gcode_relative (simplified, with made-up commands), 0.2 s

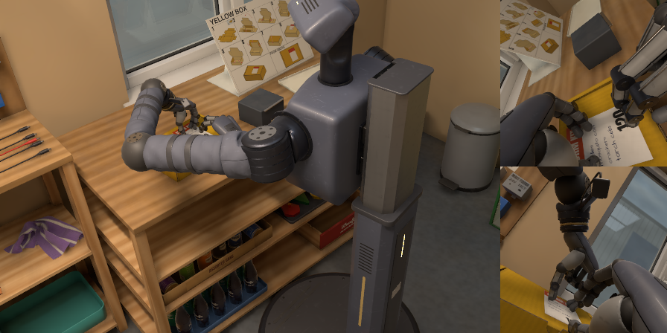R 501 15 101, 81 -2 -59, 58 -9 81, 24, tips 15 26 124, 24 65 125, 7 65 125, -10 40 62, -21 39 58. L 591 13 85, 1 -1 -100, -16 99 -1, 31, tips 15 -24 124, 24 -70 125, 6 -70 125, -10 -40 66, -21 -39 60. Base. Camera -571 940 1064, 55 -57 -62, -75 -66 -6

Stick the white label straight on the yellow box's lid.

T1 G91 G1 X-10.7 Y0.8 Z2.4 A0.1 B3.2 C0.0 S22.2
T1 M100 (little) -0.4 0.1 1.0
T2 G91 G1 X0.0 Y0.0 Z0.0 A0.0 B0.0 C0.0 S33.1
T2 M100 (index) -0.4 -0.9 -0.6
